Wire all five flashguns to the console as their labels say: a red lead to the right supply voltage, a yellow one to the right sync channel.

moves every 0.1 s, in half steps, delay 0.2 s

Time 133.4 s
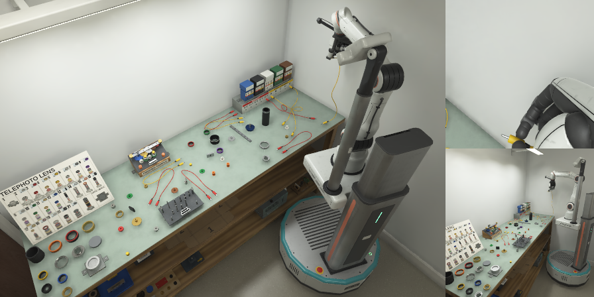C545 R643721629481598503573512567000t524553655i526579657m509564589r485561579l469560572e646664499

R527614511508524509500t501510495
R509614513510520512500t501511495i501489494
R489616517513516516500
R469610525511512517500
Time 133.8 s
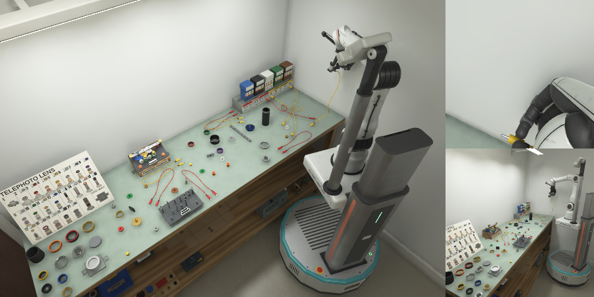C545 R648746633474596511583517553000t524553655i526579657m509564589r485561579l469560572e645664502

R454602535508506516500
R440594544506502513500
R429588549502498511500
R424580552499496506500
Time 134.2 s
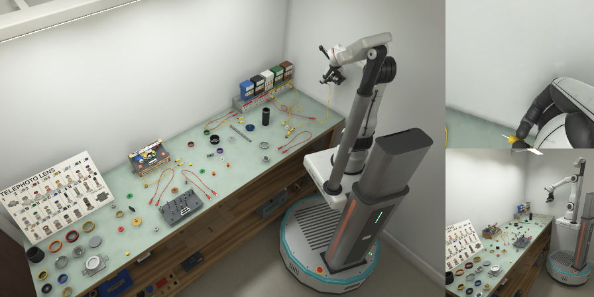C545 R637771642463591517583524550000t524553655i526579657m509564589r485561579l469560572e644664514

R419576555498494501500
R414572559496494498500
R413570557498494497500
R412566555501494497500
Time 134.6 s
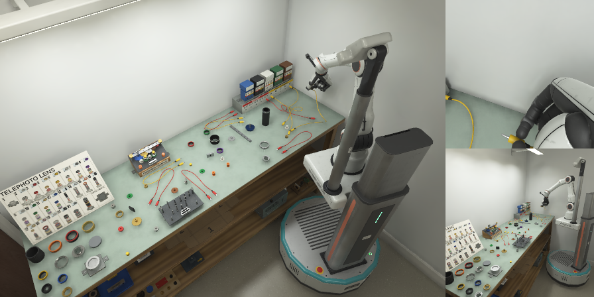C545 R622787653462592513581526552000t524553655i526579657m509564589r485561579l469560572e639669536

R412568555501494497500
R414568554501494497500
R417568552503496498500
R427562546506496498500
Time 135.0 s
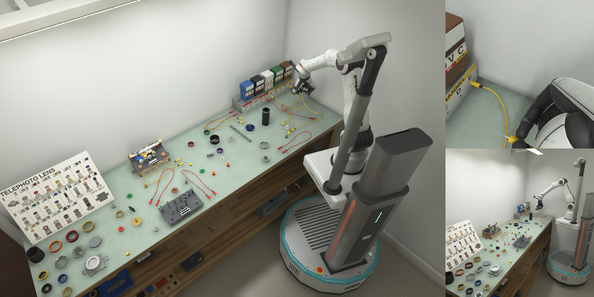C545 R601804667465593509580525555000t524553655i526579657m509564589r485561579l469560572e629680555

R440554537
R457544526
R477538515
R489526505
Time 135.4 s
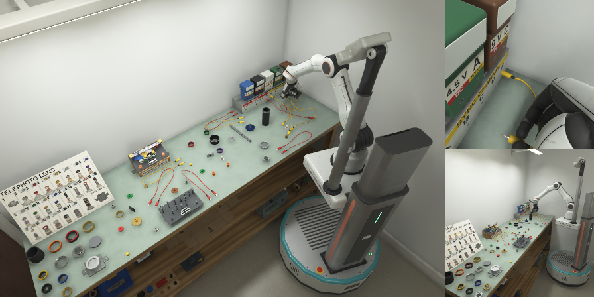C545 R591815675465593510579523556000t524553655i526579657m509564589r485561579l469560572e621690566

R497510499
Rt502510495i502490494
Rt501506497i501494497
Rt501505497i501495497
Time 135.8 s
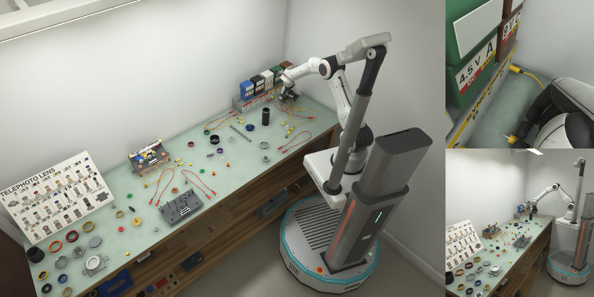C545 R589819675465593511579523557000t524553655i526579657m509564589r485561579l469560572e620693567

hold
Rt501505498
R501498497
hold
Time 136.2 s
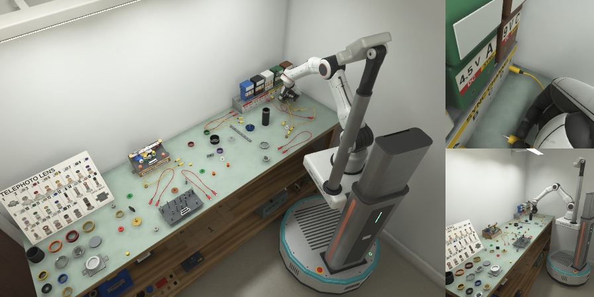C545 R589819676465593511579523557000t524553655i526579657m509564589r485561579l469560572e620693567

hold
hold
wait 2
R489492519499504498500
R476488537499508498500
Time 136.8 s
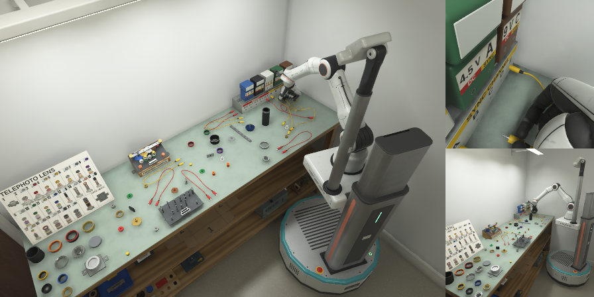C545 R589819675465593511579523557000t524553655i526579657m509564589r485561579l469560572e620692567

R474490536499508498500t500506497i501494497
R480496528t500507496i501493496
R484496520t501508496i502492496
R490498514t501510496i502491495
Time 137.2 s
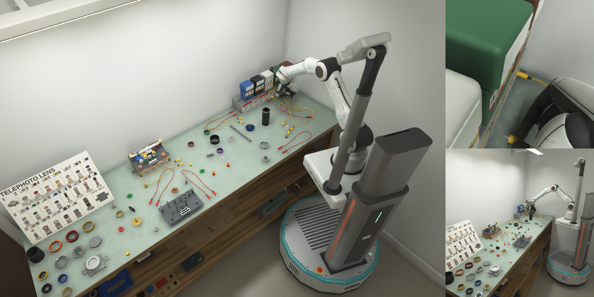C545 R584817684467594512582522553000t524553655i526579657m509564589r485561579l469560572e616699571

R494498509t501506497i501494497
R496498505t500505498i500495498
R496498505
R496498505i501495497
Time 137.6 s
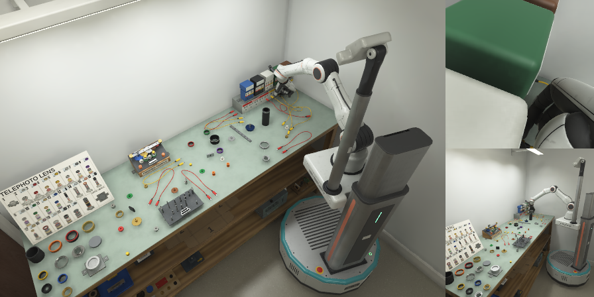C545 R582817685467594512582522553000t524553655i526579657m509564589r485561579l469560572e615701573

R498498504
R498496504t501506497i501493496
Rt502508497i502492496
Rt502509496i502491495
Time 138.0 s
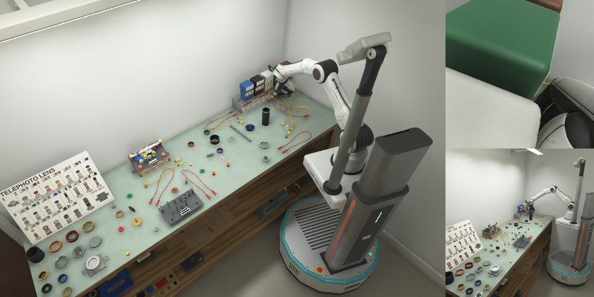C545 R582817686467594512582522553000t523553655i526579657m509564589r485561579l469560572e615702573

Rt502510495i502490494
Ri502489494
Rt503513493i503487492l500499501
R498496501t504520489i504480488m500500501r500500501
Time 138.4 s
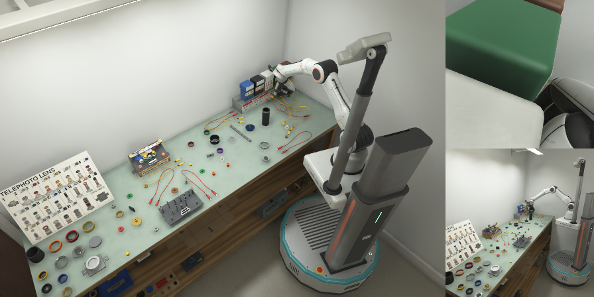C545 R582817687467594512582522553000t523553655i527579657m509564589r485561579l469560572e615702574

R497496502t504521488i504479486
R495496503t504522488i504478486l501500500
R496496505i505478486m500500499r500501499
R496496508
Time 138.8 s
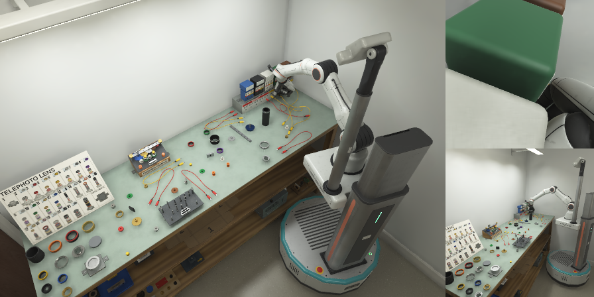C545 R581817687467594512582522553000t523554654i526579657m509564590r486561580l468559573e615703574

R494496509
R492496510
R490494511
R489494509
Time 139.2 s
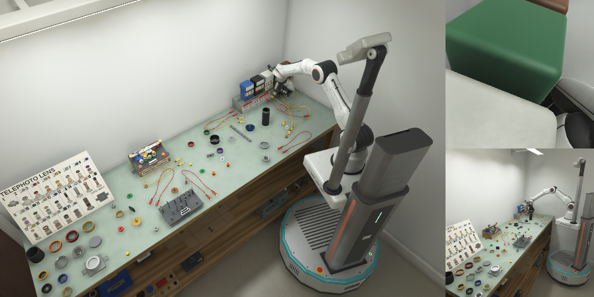C545 R581818688467594512582523553000t522554654i526579657m509564589r486561579l469559572e615704574

R493494507
hold
hold
hold
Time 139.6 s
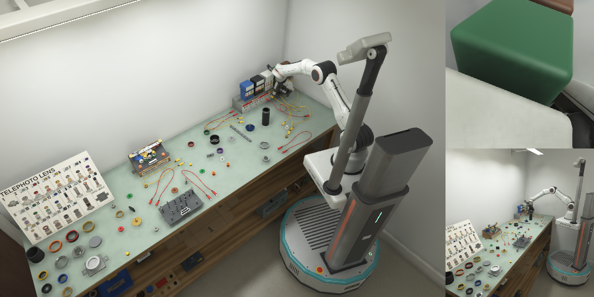C545 R580818688467594512582523553000t522554654i526579657m509564589r486561579l469559572e614704575

R497494499
R502494496
R501494494
Rt505516491i504483489
R501494497t501506497i501494497
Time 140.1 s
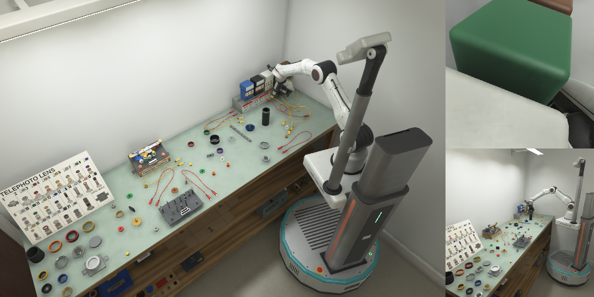C545 R580818688466593512582523553000t523555655i526579657m509564589r486561579l469559572e614704574

R499494498t500499500i500501500
Rt500498500
R501494497t500497500i500502500
R511480491t500497500i500502499
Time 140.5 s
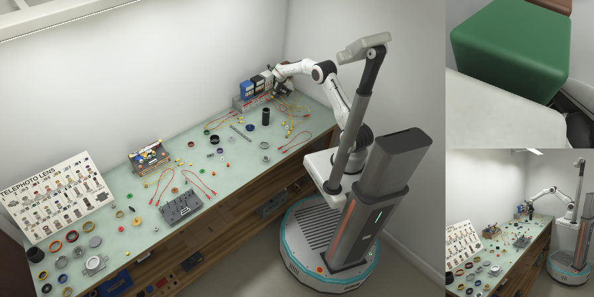C545 R580817688466593512582523553000t523554654i526581658m509564589r486561579l469559572e614704574

R521462481502498499500
R525442469502494496500m500499502r500499501l500499501
R519430456501490494500t501498500i500502500m500499508r500497504l501497504
R504416440503480491500t501496500i499504500m500499508r500498504l501498508
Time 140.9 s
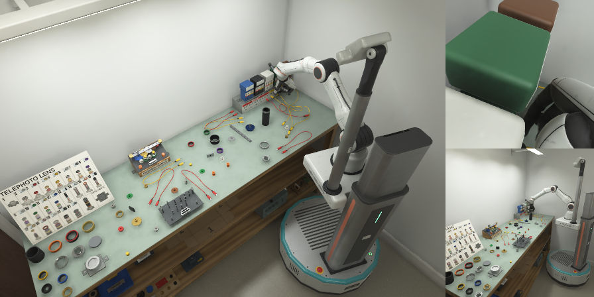C545 R583810684467594513581521555001t523551654i526583657m509563589r486561580l468559573e617696570

R487408429506472487500m499500509r500498509l501500506
R467412424506466484500m499499508l501500503
R453424421506462484500t501499500m500498505r500500503l501500502
R438444421503458483500m500500503r500500503l500500502
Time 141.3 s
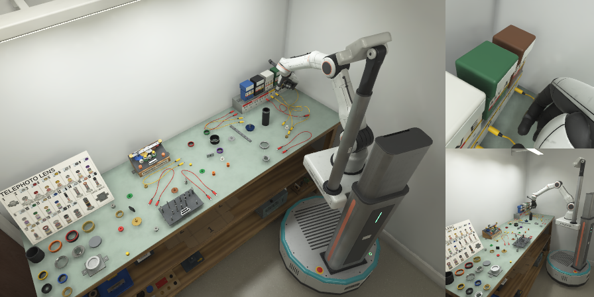C545 R581791670473596511570511570006t524547654i525587657m509562601r486558589l469557580e621681553

R427460421502456482500m500501503r500500503l500500502
R417476421504452481500r500500503l500500502
R412488421504452481500r500500502
R409496423504452481500l501499501
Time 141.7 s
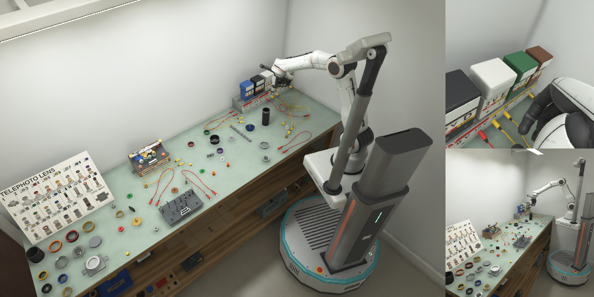C545 R566782653484598508544500590006t525547654i525588657m509561605r486558592l469557583e620674541

R410502428504452481500l501499501
R410514432504452481500l501499501
R405526436504454481500
R407546446504456481500
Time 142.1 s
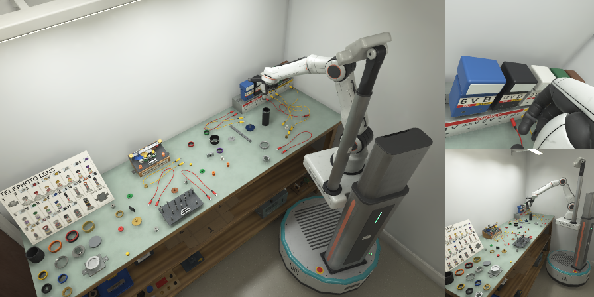C545 R543784636500600509504491600006t525547654i525588657m509562605r486557594l470556584e616674535

R412562457504460481500
R422580472501464480500
R431590483500468481500
R447584489500476486500
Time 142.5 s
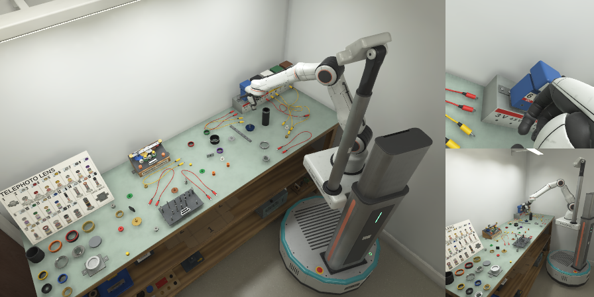C545 R525799629514598513473491596006t525547654i525588657m509562605r486557594l470555584e603681538

R461570492502484492500
R479556497501492497500
R493542500
R500522500
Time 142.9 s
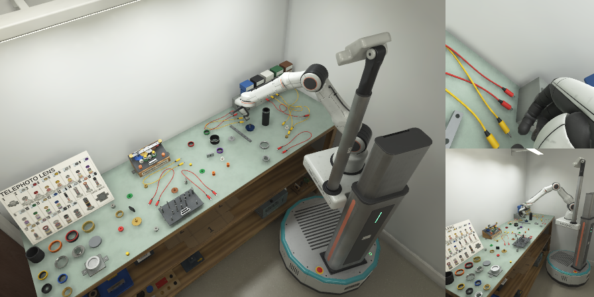C545 R518813627520597514463494593006t525547654i525588657m509562605r486557594l470555584e592691542

R502506499
R503498501501500502500
R503498501
hold
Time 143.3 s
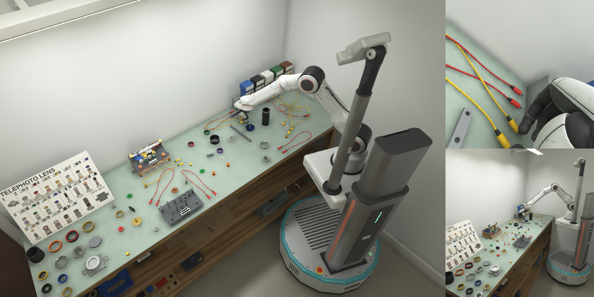C545 R517816627519597515463493593006t525547654i525588657m509562605r486557594l470555584e591692543

R501500497500502500500
R491512494500508500500
R483524492500516500500
R484526494
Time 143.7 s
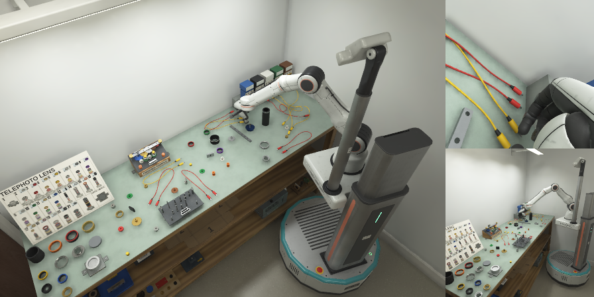C545 R517817627519597514465494594006t525547654i525588657m509562605r486557594l470555584e589694543

R491522497
R496514498
R499506498501500502500
Ri500499500
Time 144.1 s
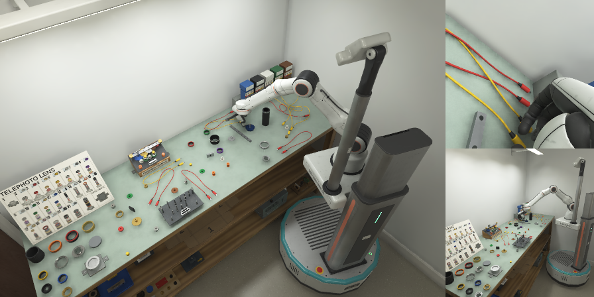C545 R514822626520597513470493595006t525547654i525587657m509562605r486557594l470555584e585698544

R503504498
hold
hold
hold
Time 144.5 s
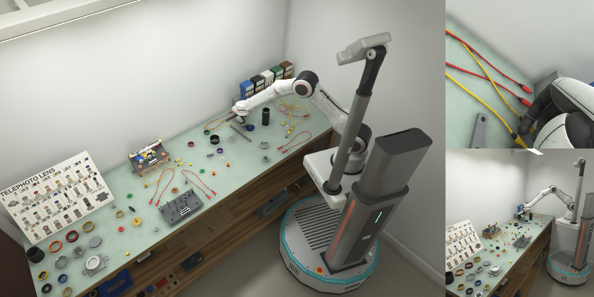C545 R513823626519597514470492595006t525547654i525587656m509562605r486557594l470555584e585698544

hold
R504502499
Rt500502500i501497500
Rt500504500i501495500
Rt500504500
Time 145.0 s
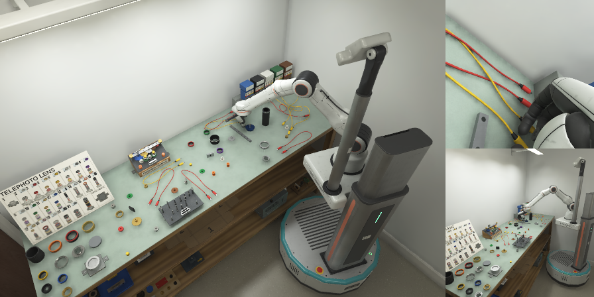C545 R513823626519597514470492595006t525547654i525587656m509562605r486557594l470555584e585698544

R506502498t500503500i500495500
Rt500503500i500495500
Ri500496500
Rt500499500i500500501
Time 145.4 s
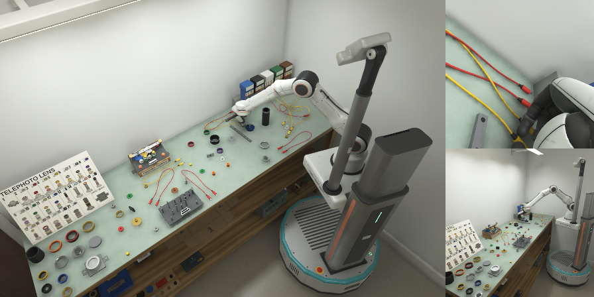C545 R513822626519597514470492595000t525551655i526581656m509562605r486557594l470555584e585698544

R503502498t500503498i500497498m500500499r500500499l500500499
Rt501507496i502493496m500500495r500500496l500500496
Rt501506497i501494497l501501496
R504500499t501507497i501493497m500500495r500500496l501501496
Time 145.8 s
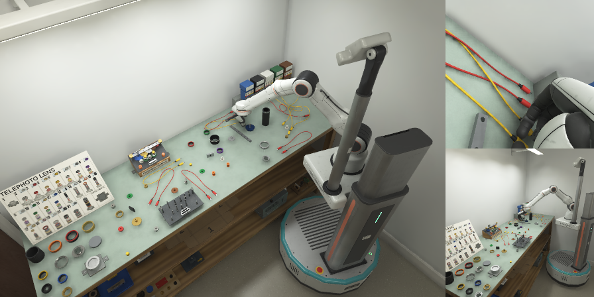C545 R513822626519597514470493595000t525552654i526579656m509562603r486557592l470556583e585698544

Rt501508497i501492497m500500496r500500496l501501497
Rt501509496i502491496m500500496r500500496l500501497
Rm500500496r500501496l500501497
Rt501510495i501490495m500500496r500501496l500501497
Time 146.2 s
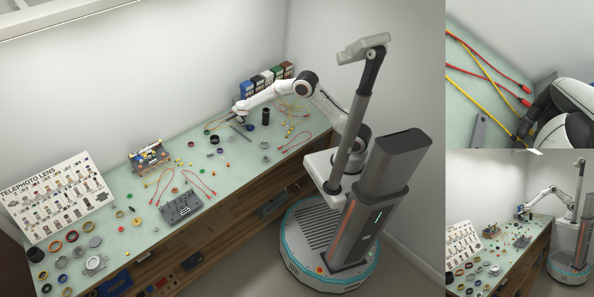C545 R513822626520597513470493595000t525552654i526579657m509562598r486557587l470557578e585698544

Rt501511495i501489495m500500496r499501496l500501497
Ri502489494m500501496r499501497l500501497
hold
R506502494497508499500t502512495m500502498r500502498l500501499
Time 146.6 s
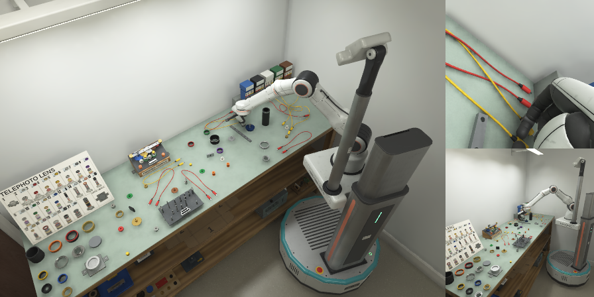C545 R513822626520597513470493595000t524552654i526579657m509562592r486558582l469558574e585698544

R508502490494522499500
R509504485493526497500
R510506482493524497500t502511495i502489494m500500499r500501499
R509508485494516499500t501505498i501495498
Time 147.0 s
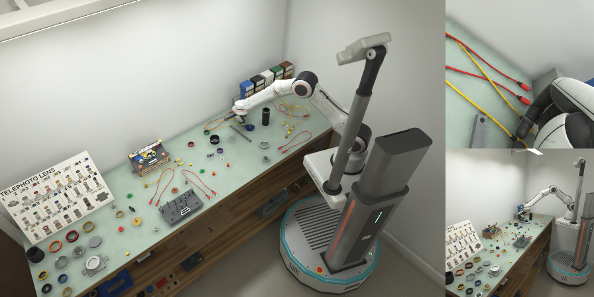C545 R514822625521597509480495598000t524552655i526579657m509564590r486560580l469559573e584700544

Rt500499500i500499500m500500501r500499500
R507506496499502498500i500501500m500500501r500499500
Rt500498500i500502500
Rt500497500i500503501
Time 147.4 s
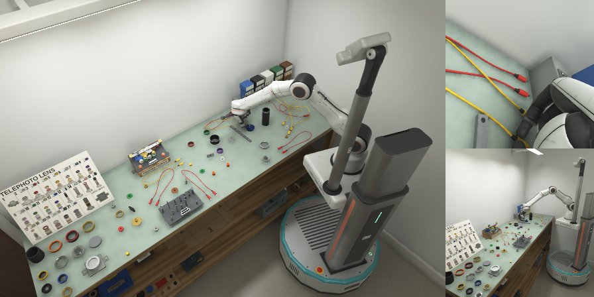C545 R515823623522597504489498599000t525552654i526579656m509564590r486560580l469560573e583701544

Rt500496500i499504501
Rt500496501i499504502
Ri499505502
hold
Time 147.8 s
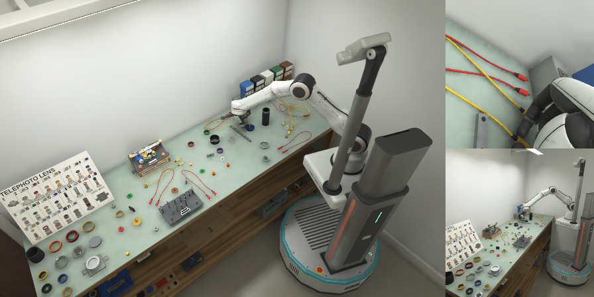C545 R515823623522597504489498599002t524549654i526581655m509564590r486560580l469560573e582701544

Ri499505503
R504502499t500497501
hold
R504502499t500500501m500499504r500499503l500499503
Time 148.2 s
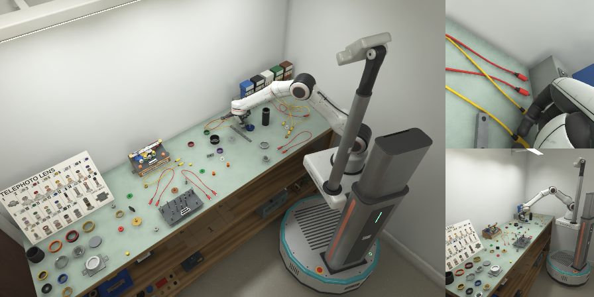C545 R515823623522597504489498599004t524547654i526583656m509564590r486560580l469560573e583701544

Rt500506500i500497501m500498516r500497514l501496512
Ri500496501
R503502498t500505500
R505502497t500499500i500500501
R505502497t501502498i501497498m499500499r500501499l501500499
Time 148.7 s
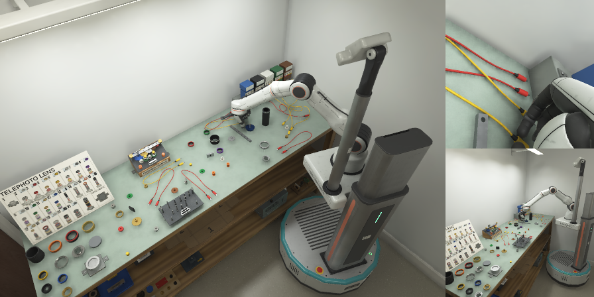C545 R515823623522597504489498599000t524552655i526580657m509562605r486557594l469555584e583701544

R505502497m500500496r500501497l501500497
Rt500503499m500500496r500500496l501501497
Rt500503499m500500496r500500496l500501497
Rt500504499i500497499m500500496r500501497l500501497
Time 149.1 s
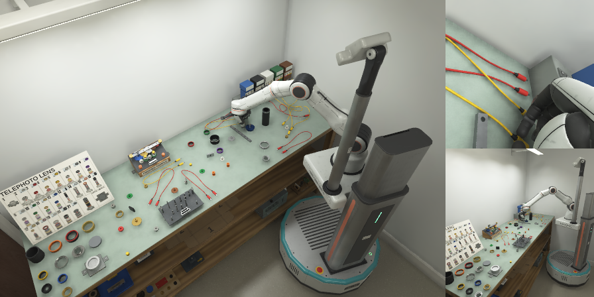C545 R515823623523597504489498599000t525552654i526580655m509562603r486558592l470556582e583701544

Ri500496499m500500496r499501497
Rt500505498i500495499m500500497r499501497l500500498
R503486498i501495498m500500497r500501497l500500498
R501466497t501507497i501494497l500501498
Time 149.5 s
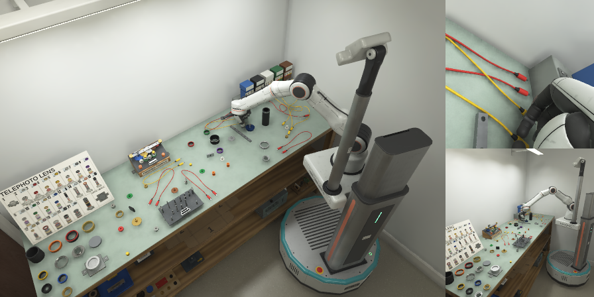C545 R515823623523597504489498599000t525552654i526580656m509562597r486558587l470557579e583701544

R491444497502500503500i501493497m500501497r500501497l501501498
R476428497503498508500t501506498i501494498m500501496r500501497l501501497
R461412495505496511500t501505498i501495498m500501496r500501496l500501497
R448400494508494516500i501496498m500501497l500501497
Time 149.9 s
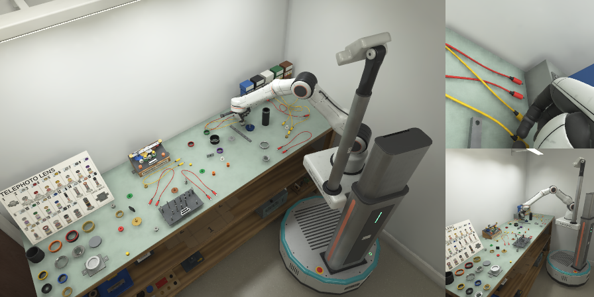C545 R513815622521598505489497599000t524553654i526579656m509563594r486559584l469558576e585697541

R442398492509494518500m500501498r499501497
R440396492509494518500m500500498
R443396490509496518500
R448394491509496518500
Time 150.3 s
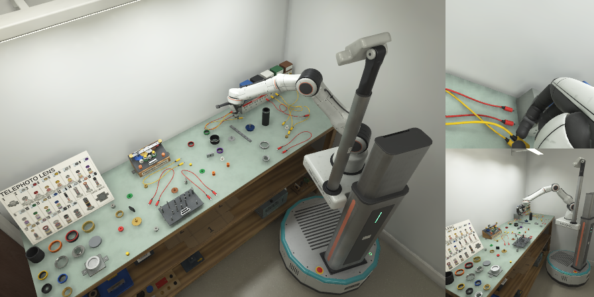C545 R500793622509599512486490598000t525553654i526579657m509564590r486560580l469559573e589691537

R452390493510496519500
R458388494509496521500r500501499
R464384493509496521500
R471380493509496521500
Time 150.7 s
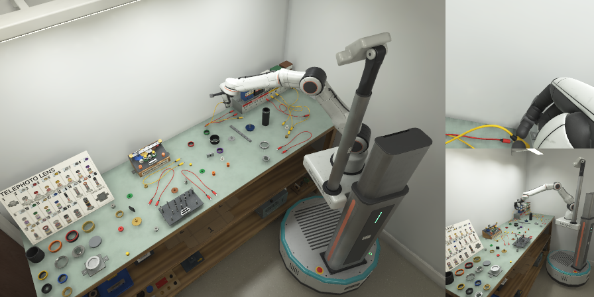C545 R488770621495598519485480597000t525553654i526579657m509564589r486560580l469559573e592686533

R476380492508496519500
R481380493508498519500
R486382493510498519500
R489386495509498518500
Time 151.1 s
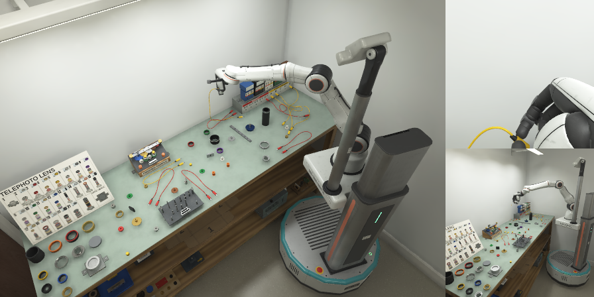C545 R480741620479594526486471595000t525553654i526579657m509564589r486561579l469559572e597682529

R495402496505500516500
R498424497504500514500
R498446497505500511500t501506497i501494497
R499458498504500507500t501508497i501493496
